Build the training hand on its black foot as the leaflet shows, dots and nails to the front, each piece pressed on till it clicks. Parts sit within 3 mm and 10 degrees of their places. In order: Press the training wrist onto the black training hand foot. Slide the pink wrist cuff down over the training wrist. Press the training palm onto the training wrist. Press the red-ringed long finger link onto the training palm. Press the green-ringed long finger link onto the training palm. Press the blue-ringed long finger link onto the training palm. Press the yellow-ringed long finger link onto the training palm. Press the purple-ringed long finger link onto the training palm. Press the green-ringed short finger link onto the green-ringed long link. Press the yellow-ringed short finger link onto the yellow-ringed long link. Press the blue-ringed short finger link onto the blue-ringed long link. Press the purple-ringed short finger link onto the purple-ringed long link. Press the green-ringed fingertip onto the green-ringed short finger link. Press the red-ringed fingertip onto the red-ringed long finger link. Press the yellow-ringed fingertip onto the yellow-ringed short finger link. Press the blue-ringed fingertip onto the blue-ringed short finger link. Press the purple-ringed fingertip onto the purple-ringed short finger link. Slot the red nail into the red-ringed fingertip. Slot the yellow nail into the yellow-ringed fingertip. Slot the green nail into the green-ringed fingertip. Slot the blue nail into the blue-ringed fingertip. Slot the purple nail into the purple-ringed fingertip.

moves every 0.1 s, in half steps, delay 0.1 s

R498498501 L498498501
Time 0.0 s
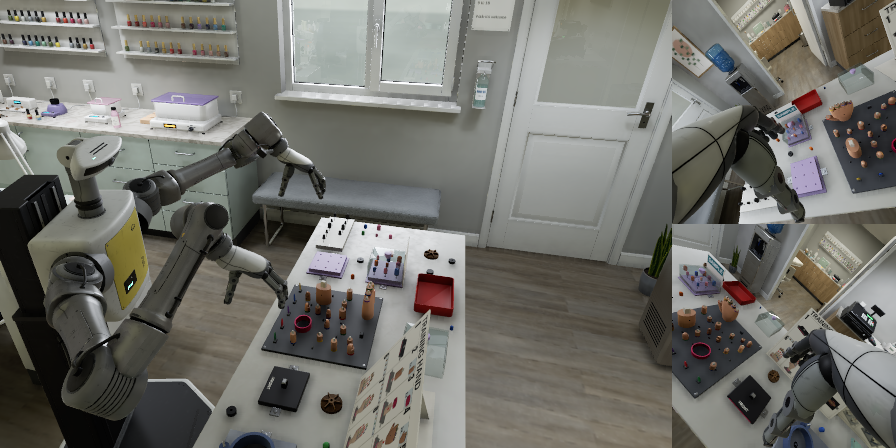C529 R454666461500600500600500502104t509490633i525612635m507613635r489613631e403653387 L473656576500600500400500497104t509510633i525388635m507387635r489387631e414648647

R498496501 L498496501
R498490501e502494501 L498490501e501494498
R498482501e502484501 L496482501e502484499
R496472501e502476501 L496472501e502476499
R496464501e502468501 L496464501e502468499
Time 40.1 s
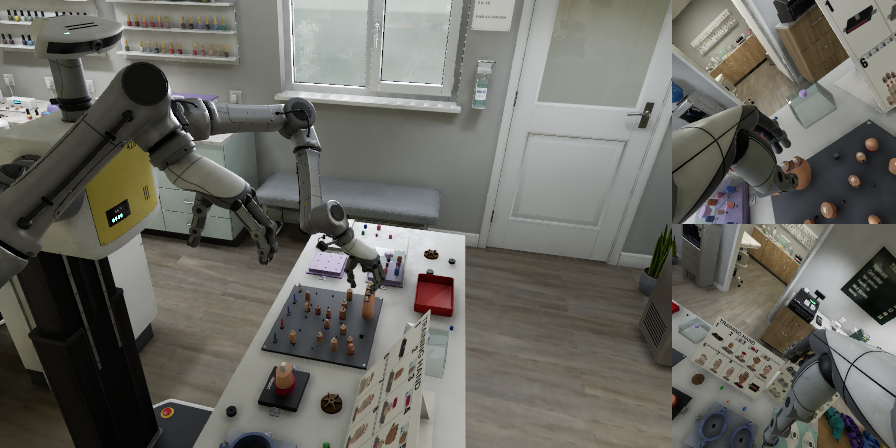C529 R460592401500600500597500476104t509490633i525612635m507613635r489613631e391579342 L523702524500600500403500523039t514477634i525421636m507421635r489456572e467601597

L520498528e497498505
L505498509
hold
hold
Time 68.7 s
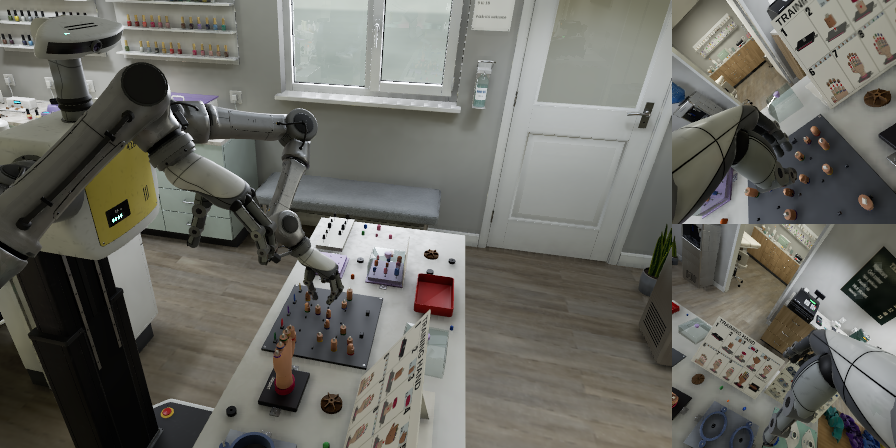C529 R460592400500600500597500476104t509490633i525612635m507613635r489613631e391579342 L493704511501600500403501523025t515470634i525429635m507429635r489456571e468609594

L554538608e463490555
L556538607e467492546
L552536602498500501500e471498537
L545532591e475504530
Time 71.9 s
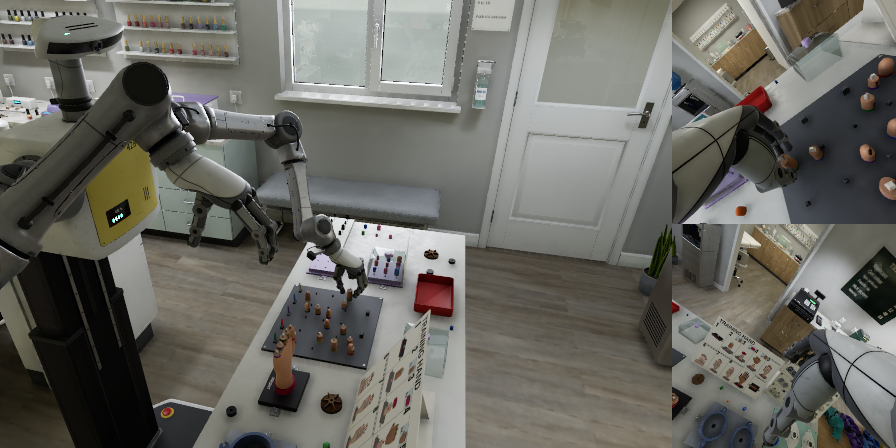C529 R460592401500600500597500476104t509490633i525612635m507613635r489613631e391579342 L511727546500600500403500524025t515470634i525429635m507429635r489456571e455615608

hold
Lt500498500i500501500m500501500
Lt501495500i500505500m500504500
Lt501495500
Lt501495500i500505500m500504500
Lt501495500i500505500m500504500
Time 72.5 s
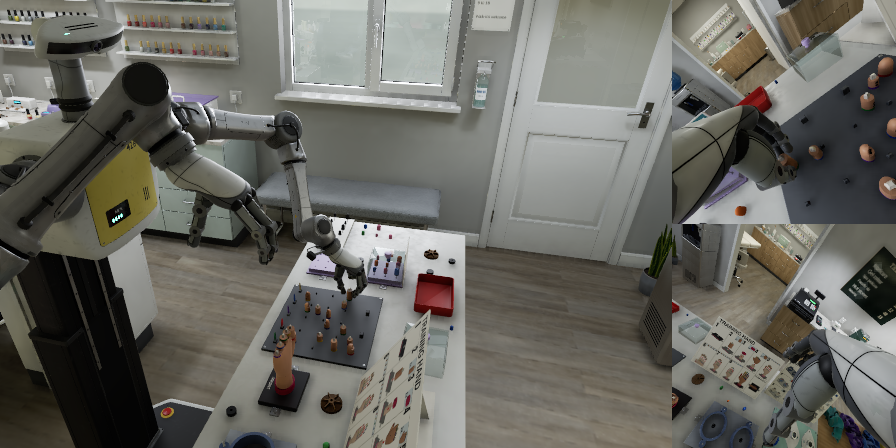C529 R460592401500600500597500476104t509490633i525612635m507613635r489613631e391579342 L511726546500600500403500524016t516465634i525433635m507433635r489456571e455615608

Lt501495500i500505500m500505500
Lt500500499i500505500m499500500
Li500505500
Lt501495499i500501500m500502499
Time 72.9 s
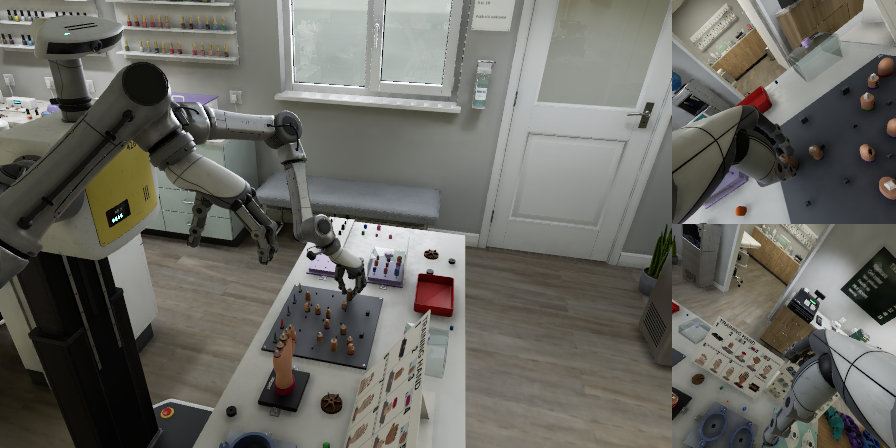C529 R460592401500600500597500476104t509490633i525612635m507613635r489613631e391579342 L511726546500600500403500524013t516465635i526438636m507434636r489456571e455615608

Lt501490498i499501499m500505499r500500498
Lt501492499m500504499r500500497
L498496501r500500497
L498494501i500503499m500505498r500500497
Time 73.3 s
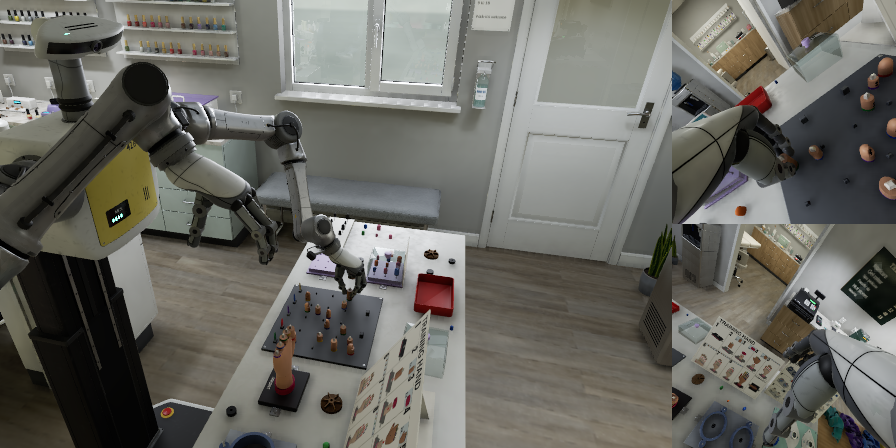C529 R460592401500600500597500476104t509490633i525612635m507613635r489613631e391579342 L511726546500600500403500524011t516463635i525438636m507434636r489456569e455615608

L498488501r500500497
L498482501t501493498r500499497e509482495
L498472501t501493498e510474497
L498466501t501493498e505474503
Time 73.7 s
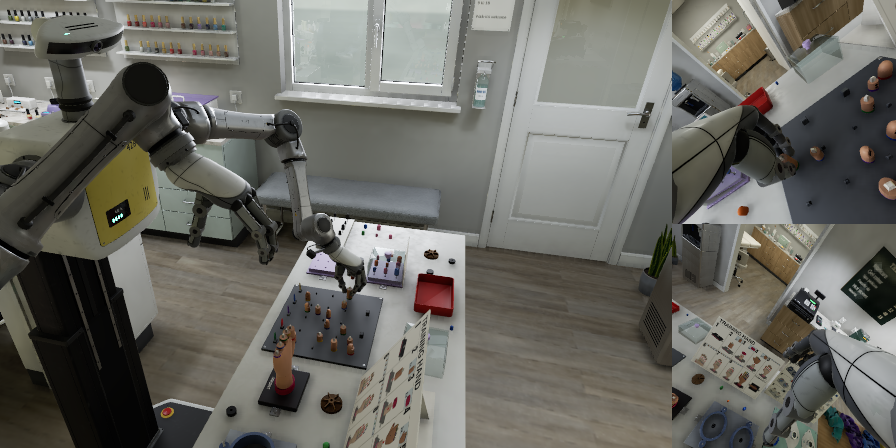C529 R460592401500600500597500476104t509490633i525612635m507613635r489613631e391579342 L512724546500600500403500524010t516463635i526438635m507434636r489456565e456612609

L498472499t501493498r500499499
L498482501t501493498
L498490501t501493498
Lt501493498r500500499
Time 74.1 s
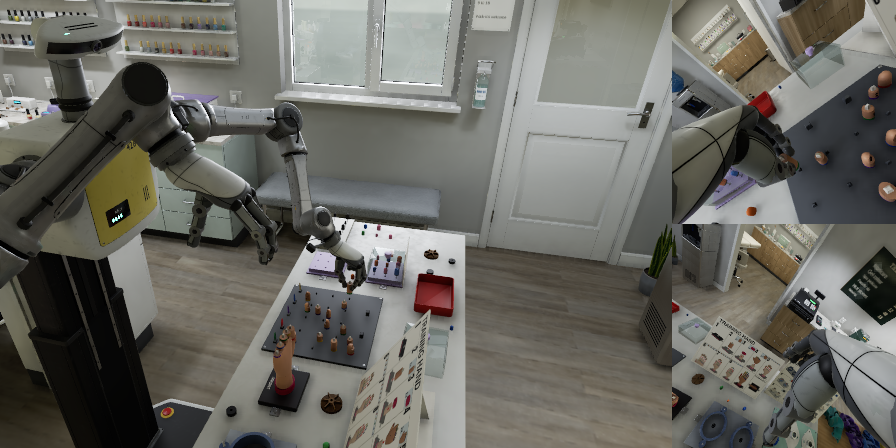C529 R460592401500600500597500476104t509490633i525612635m507613635r489613631e391579342 L511719546500600500403500524010t516462635i526438635m507434636r489455564e456609610

hold
Lm500506498
L498498499t501492498
L497494495t501492498r500500499
L492488486t501492498i499503499
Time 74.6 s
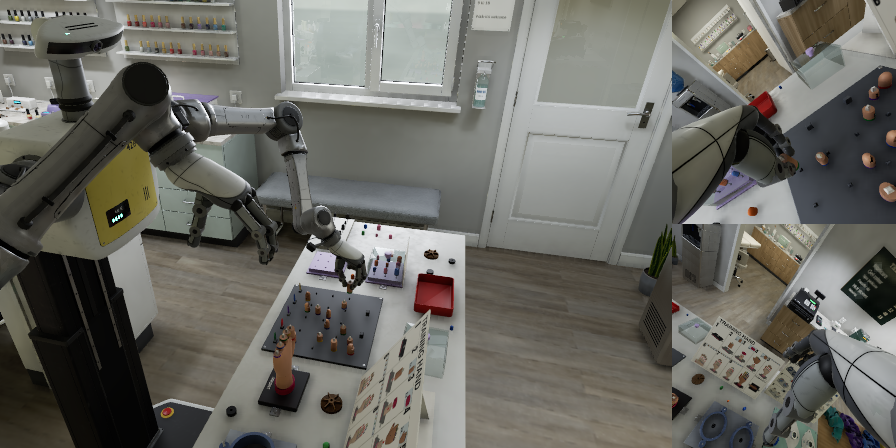C529 R460592401500600500597500476104t509490633i525612635m507613635r489613631e391579342 L511719546500600500403500524010t516462635i526438635m507434636r489455563e456609610

L480474462t501492498
L466460436t501492498
L457448418502502499500e531482467
L454444413e537478459
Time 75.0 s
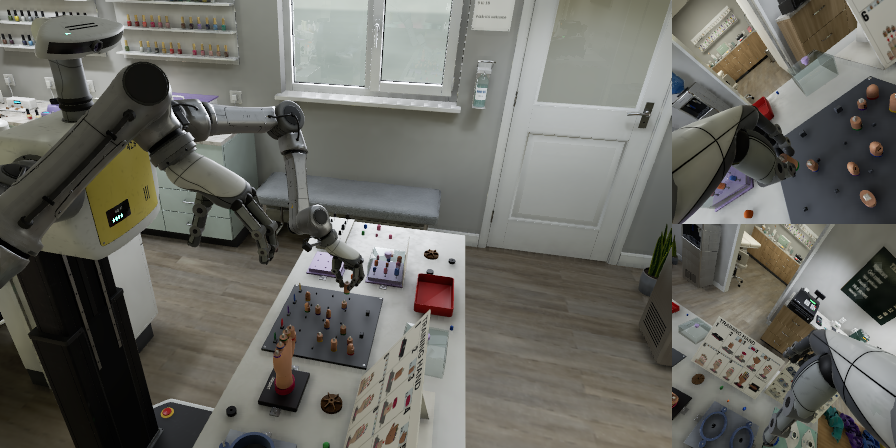C529 R460592401500600500597500476104t509490633i525612635m507613635r489613631e391579342 L507713536500600500403500524010t516463635i526438635m507434636r489455562e459606607

L455442409502500499500
L455444409
L455442409e539490444
L453444411e541490435
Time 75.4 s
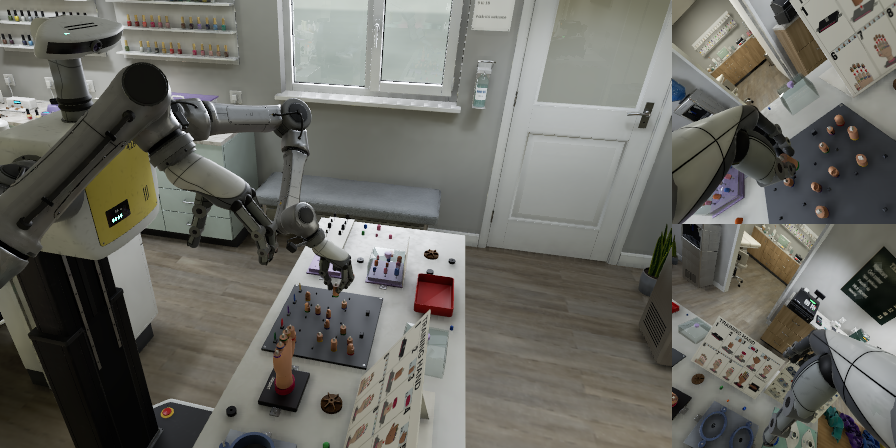C529 R460592400500600500597500476104t509490633i525612635m507613635r489613631e391579342 L498702518501600501403501524010t516463635i526438635m507434636r489455562e466603598

L453442411502500499500e542488431
L453444411e540492425
L455446409e538494419
L455450409e536494412
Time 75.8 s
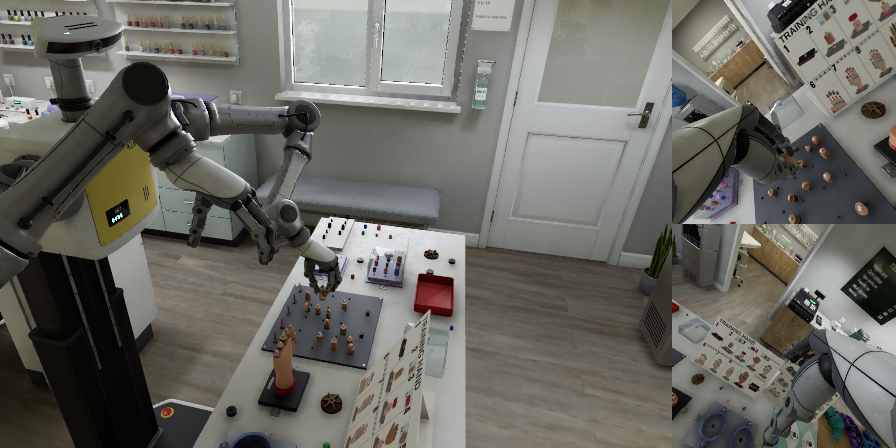C529 R460592400500600500597500476104t509490633i525612635m507613635r489613631e391579342 L489690499501600501403501523010t516463635i526438635m507434636r489455562e474602583

L452458407502502499500m499507497
L452466405
L449480402e523512386
L448486400e516516382
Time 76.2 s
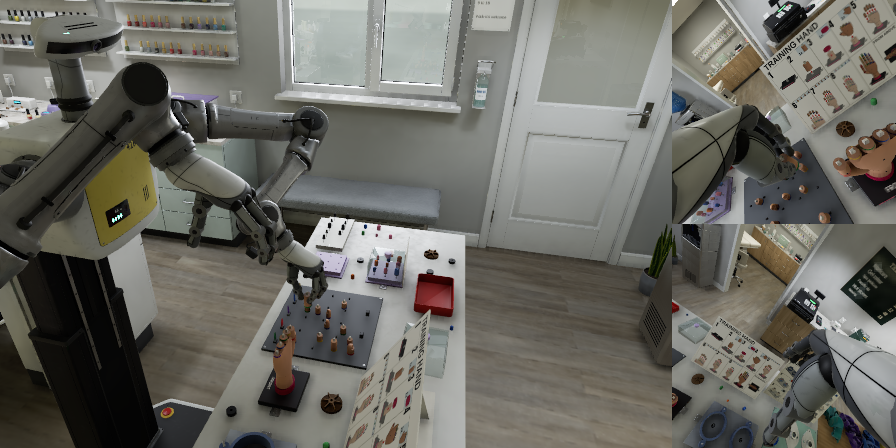C529 R460592400500600500597500476104t509490633i525612635m507613635r489613631e391579342 L479682480501600502403501524010t516463635i525438635m507434636r489455562e480603562

L449492404502500499500e509520386
L457496416e502516400
L469498444
L483498474
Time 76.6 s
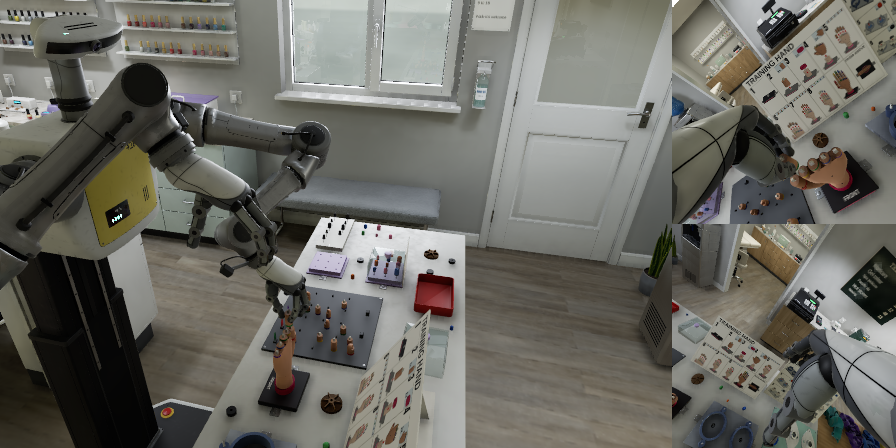C529 R460592400500600500597500476104t509490633i525612635m507613635r489613631e391579342 L471681462501600503403501524010t516463635i525439635m506434636r489455562e481606545

L494500493
hold
L499498502
hold
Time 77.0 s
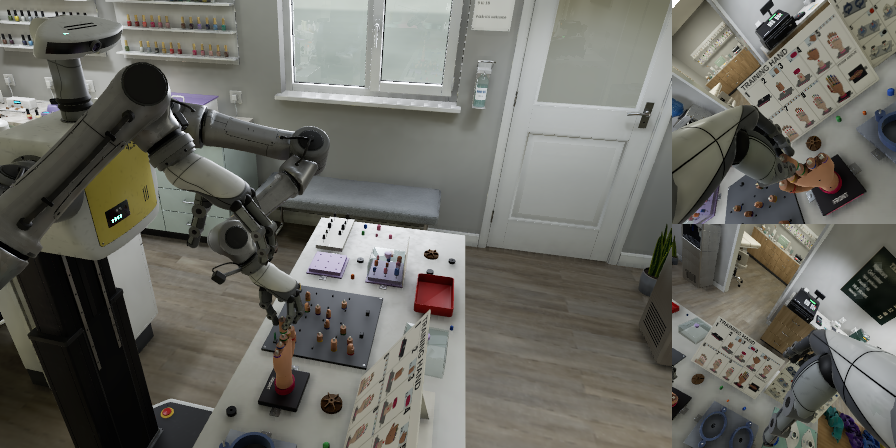C529 R460592400500600500597500476104t509490633i525612635m507613635r489613631e391579342 L469681458501600503403501524010t516463635i525439635m506434636r489455562e481607540

hold
hold
hold
hold
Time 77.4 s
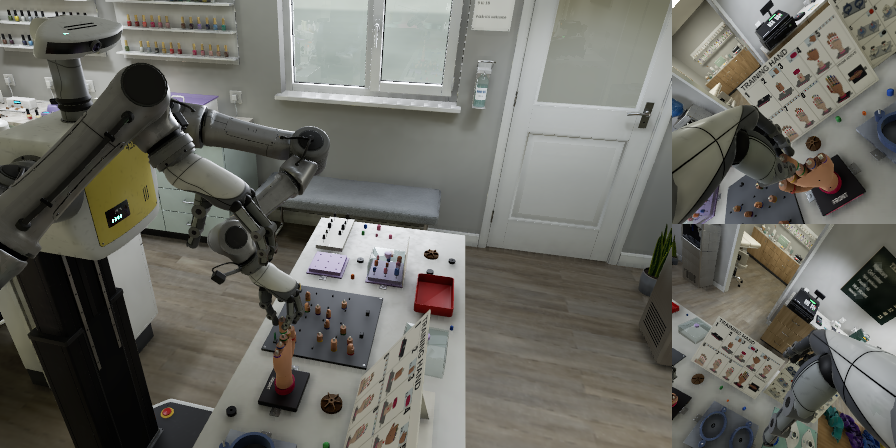C529 R460592400500600500597500476104t509490633i525612635m507613635r489613631e391579342 L469681458501600503403501524010t516463635i525439635m506434636r489455562e481607540

hold
hold
L499498504
hold
hold
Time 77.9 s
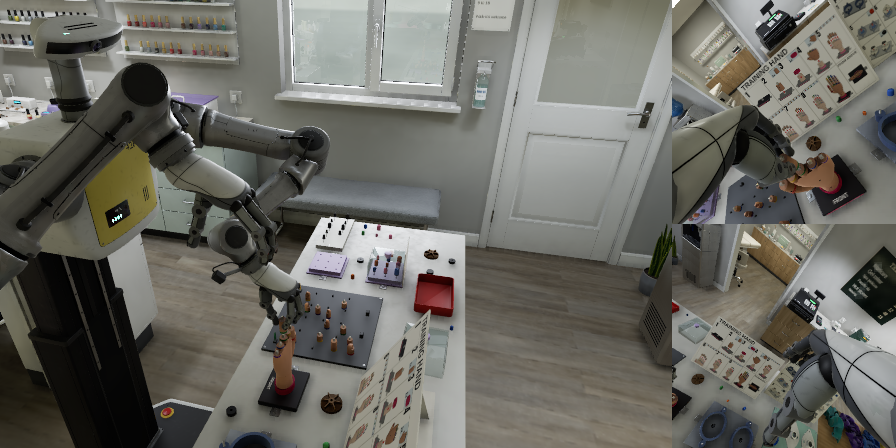C529 R460592400500600500597500476104t509490633i525612635m507613635r489613631e391579342 L469681459501600503403501524010t516463635i525439635m506434636r489455562e481607540

hold
L497500505500502500500
L497504505
L499510502499504502500
L499514502499504502500
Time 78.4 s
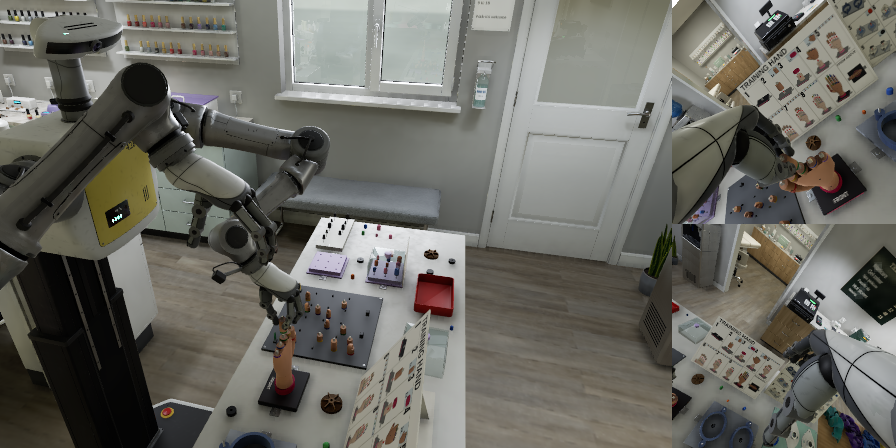C529 R460592400500600500597500476104t509490633i525612635m507613635r489613631e391579342 L469682459501600503403500525010t516463635i525439635m506434636r489455562e481607541

L499514504
L499512502
L499512502
Lt500492498i500501500
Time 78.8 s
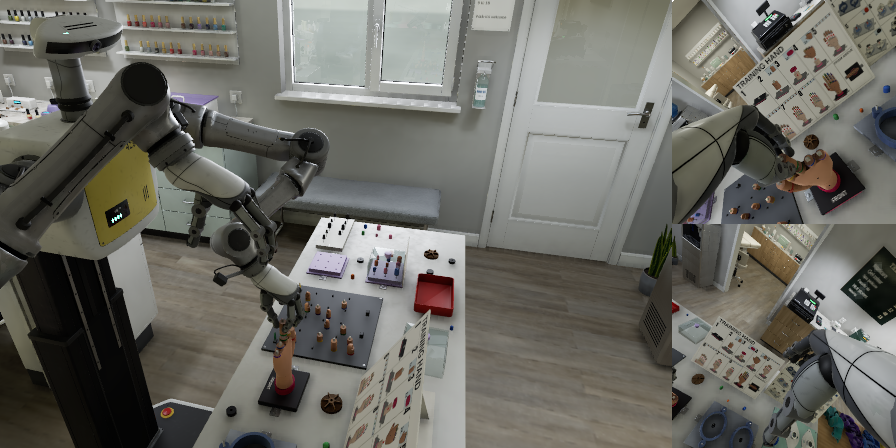C529 R460592400500600500597500476104t509490633i525612635m507613635r489613631e391579342 L469684459500600503404500527009t516463635i525439635m506435635r489455562e481609542

hold
L499500502
L497498503
Lt500493498i499502499
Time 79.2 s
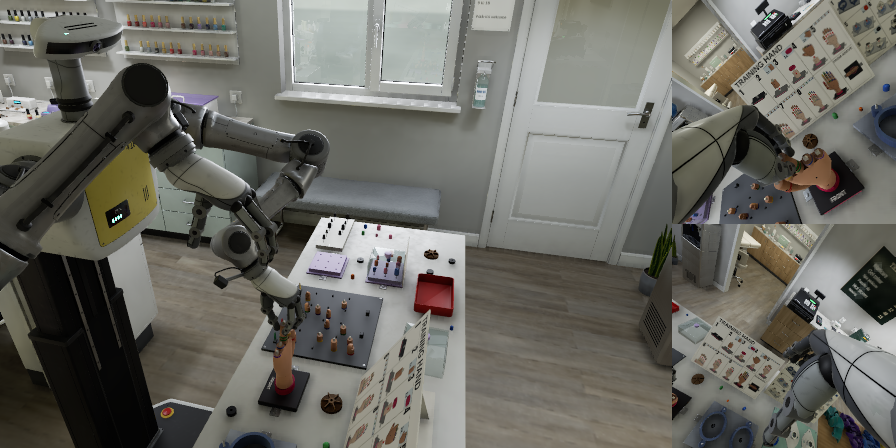C529 R460592400500600500597500476104t509490633i525612635m507613635r489613631e391579342 L469686459500600503404500527008t516462635i526439635m506435635r489455562e481610542

hold
hold
Lt501487496i499505498m500508496
Lt502479493i499508497m500512495
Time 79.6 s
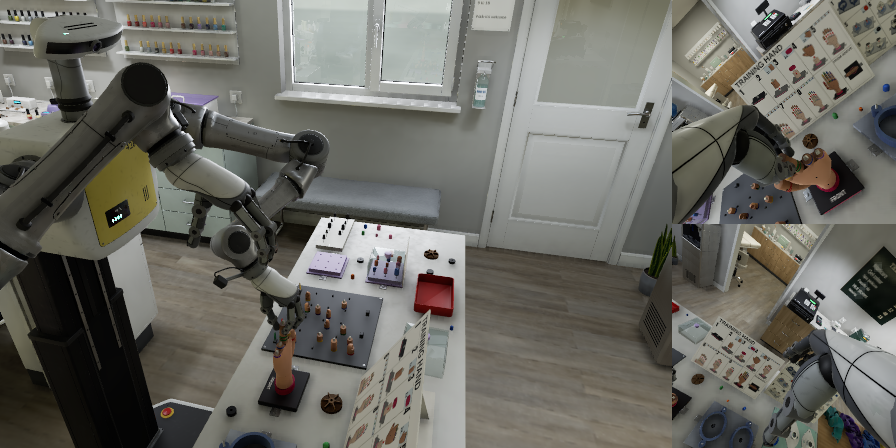C529 R460592400500600500597500476104t509490633i525612635m507613635r489613631e391579342 L469686459500600503404500527009t516462635i525440635m506435635r489455562e481610542

L499502502t502477492i499509497m500513494r499499499
L499504502t502477492m499514494
L499508502t502478491i498508497m499514493r500499498
L499512502t501478491
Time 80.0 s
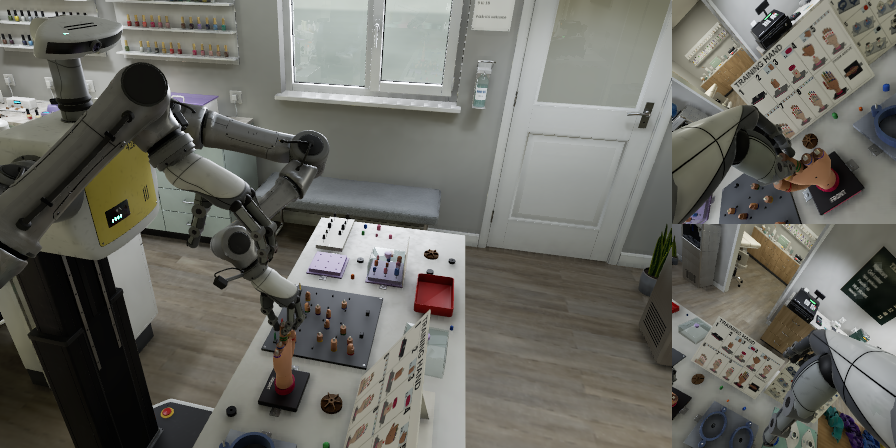C529 R460592400500600500597500476104t509490633i525612635m507613635r489613631e391579342 L469686459500600502404500527007t517461635i526441635m506435635r489454561e480610542

L499514504t501478492
L499514504t501478492
Lt501478492i498507497m500513495
Lt501478492
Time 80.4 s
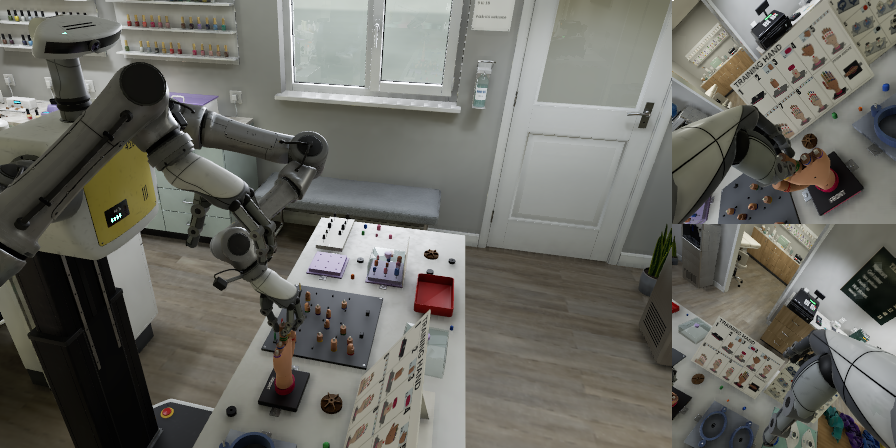C529 R460592400500600500597500476104t509490633i525612635m507613635r489613631e391579342 L469687459501600502404500527007t517462634i525441634m506435634r489454560e480611542

Lt501478492
Lt501478492
Lt501478492
L499506504t501478492e501494498
L499502504t501478492e502494499
L499498504t501478492
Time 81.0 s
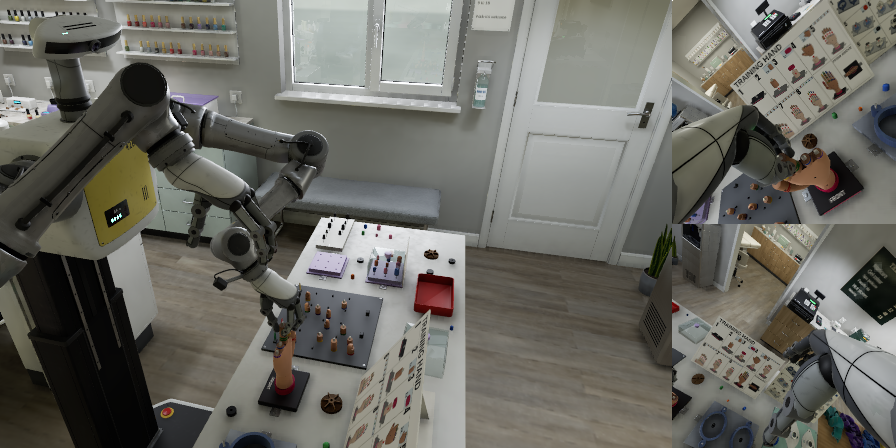C529 R460592400500600500597500476104t509490633i525612635m507613635r489613631e391579342 L469687459501600502404500527007t517462634i525441634m506435635r489454560e480610541

L499494504t501478491
L499494504t501478491
L499494504t501478491
Lt501478492
Lt501478492
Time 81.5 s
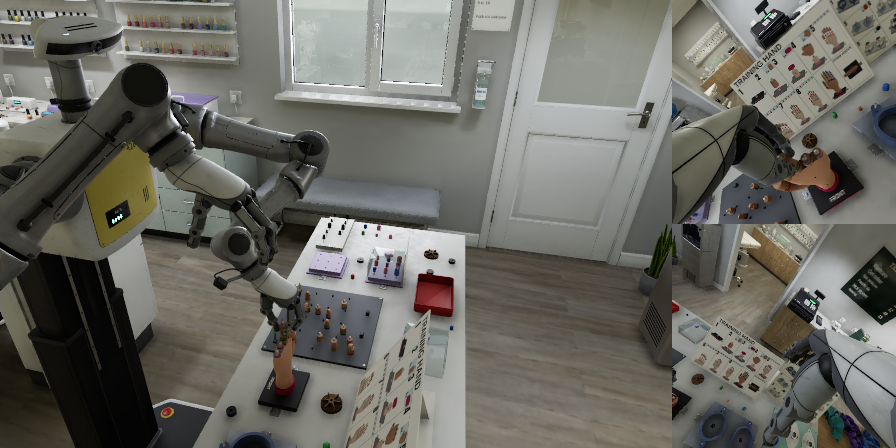C529 R460592400500600500597500476104t509490633i525612635m507613635r489613631e391579342 L469686459500600503404500527008t516462635i526440635m507435635r489454560e481610541

Lt500483495i499506498m500510496
Lt500494498i500502499m500504498
L499496504t500500499i500499500m500499500
L499498504t500501500
L499500504i499499500m500499500
Lt500501500i500499500
Lt500502500i500497500m500497500
Lt499507499i500491500m500493500r500501503
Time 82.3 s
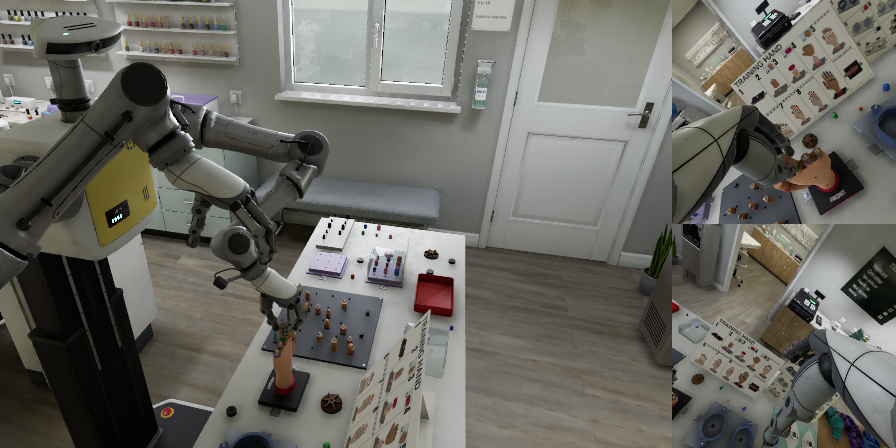C529 R460592400500600500597500476104t509490633i525612635m507613635r489613631e391579342 L469686459500600503404500527013t516464635i526438635m506433635r489454560e481610542

Lt500502500i500495500m500498500r500502505
L501498510500498500500t500503500i500494500m500497500r500502505
L506498521500494500500r500501505
L522498550500482500500m501500500r500501505e501498541
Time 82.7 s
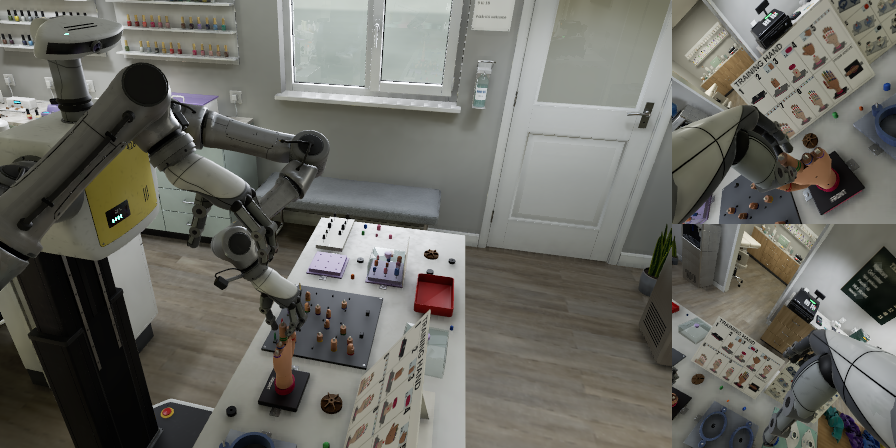C529 R460592400500600500597500476104t509490633i525612635m507613635r489613631e391579342 L469686460500600503403500526022t515468634i526431635m506428635r489456565e481610543

L538500581498470499500m500502500r500501505e499498565
L543506600498462499500m500502500e495500576
L538516604498458499500e490510573
L520536592500456500500r500500501
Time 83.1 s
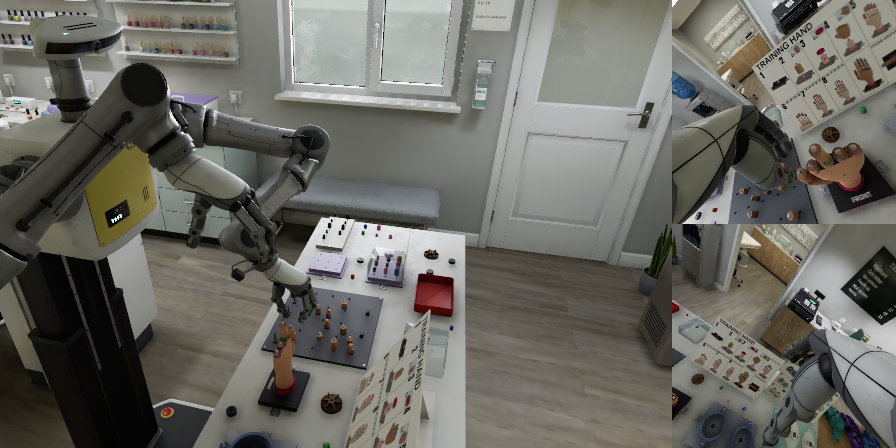C529 R460592400500600500597500476104t509490633i525612635m507613635r489613631e391579342 L476687473500600502400500508023t515469634i526429635m507429635r489457570e480610554

L504558578500456500500
L485580560500458500500
L470594549499458498500e470584506
L461600541499460498500e467586494
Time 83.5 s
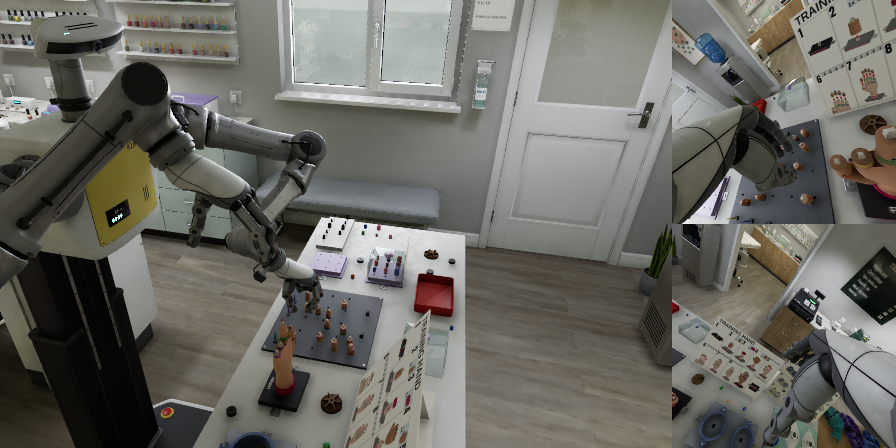C529 R460592400500600500597500476104t509490633i525612635m507613635r489613631e391579342 L477701491499600500404499473023t515469634i526429635m507430635r489457571e475624564

L462592535499464498500e467578494
L473564524500476500500
L485532514500488500500
hold
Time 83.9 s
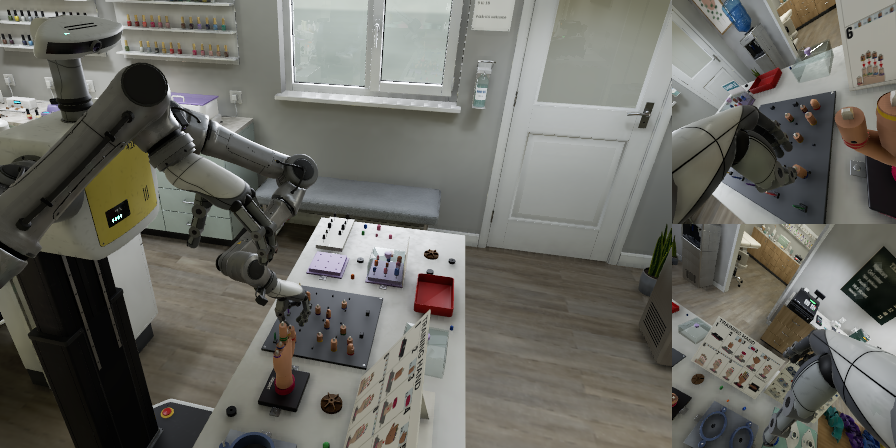C529 R460592400500600500597500476104t509490633i525612635m507613635r489613631e391579342 L471716497500600500411500454023t515469634i526429635m507430635r489457571e470635564

L497502503500498500500
hold
hold
hold
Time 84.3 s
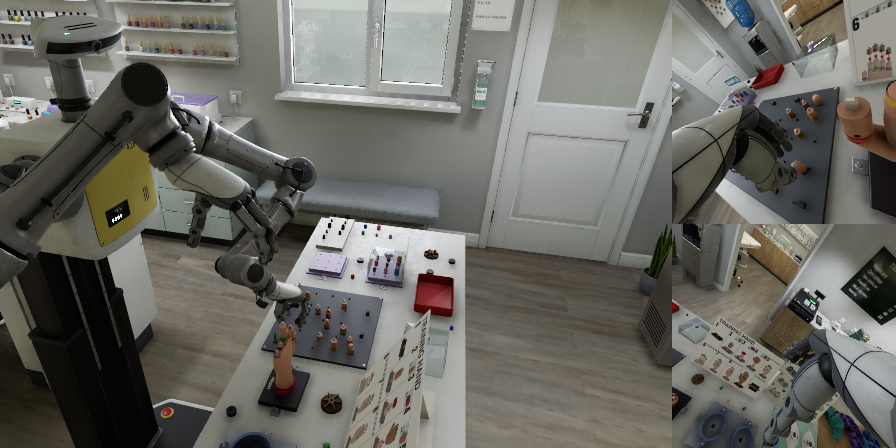C529 R460592400500600500597500476104t509490633i525612635m507613635r489613631e391579342 L471718497500600500412500452023t515469634i526429635m507430635r489457571e469636564

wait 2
L501502502
L501508502
L501522502500502500500
L498536501
L499538502e494514491
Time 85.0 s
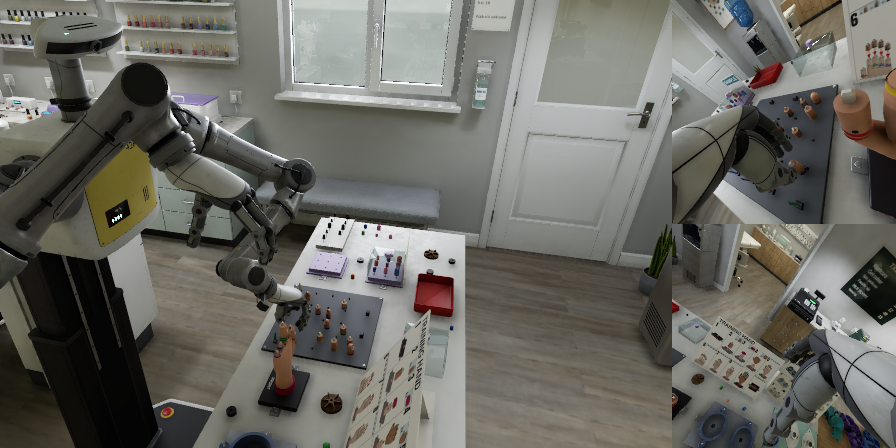C529 R460592400500600500597500476104t509490633i525612635m507613635r489613631e391579342 L471722497500600500412500453023t515469634i526429635m507430635r489457571e468639563

L498532501
L501518502
L499510502
hold
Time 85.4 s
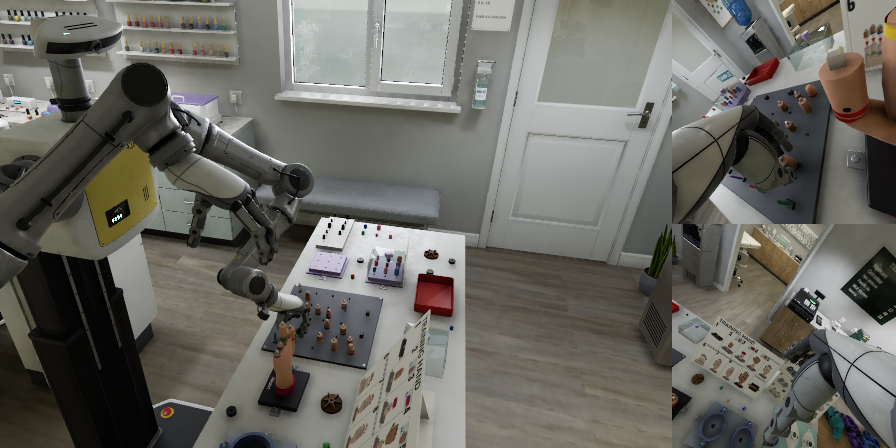C529 R460592400500600500597500476104t509490633i525612635m507613635r489613631e391579342 L471727497500600500412500453023t515469634i526429635m507430635r489457571e467641562

hold
Lt500498500m500502500
Lt501495500i500503501m500505500
hold
Lt501495500i500504500m500505500
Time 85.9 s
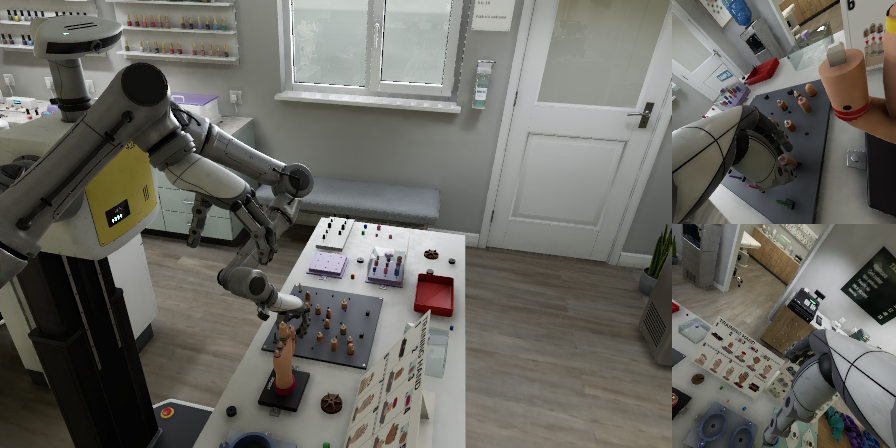C529 R460592400500600500597500476104t509490633i525612635m507613635r489613631e391579342 L471727497500600500412500453018t516466634i526430636m507433635r489457571e467641562

Lt501496500i500506500m500505500
Lt500500499i500506500m500501500
Lt500501500i500506500
Li500507499m500499499
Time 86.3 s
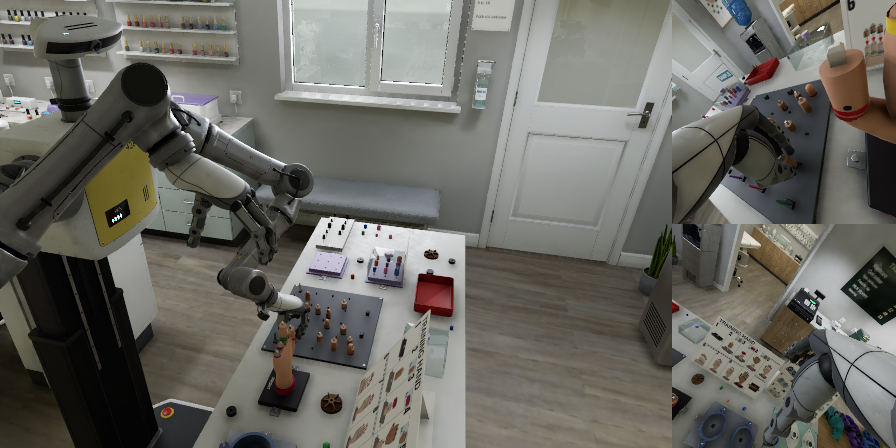C529 R460592400500600500597500476104t509490633i525612635m507613635r489613631e391579342 L471727497500600500412500453012t516465634i526437636m507435636r489457571e467641562

Li500506499
Lt500498500i500503500m500501500
Lt501493498i499501499m500503499r500500499
Lt501493498r500500497
